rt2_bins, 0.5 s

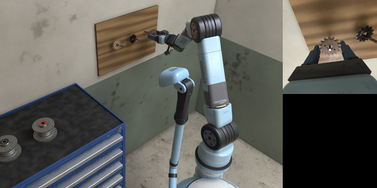R 866 330 200, 71 70 -13, -70 71 0, 68. Camera -846 374 1011, 80 1 -60, 4 -100 4

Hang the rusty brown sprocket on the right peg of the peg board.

0 151 150 120 127 129 129 97
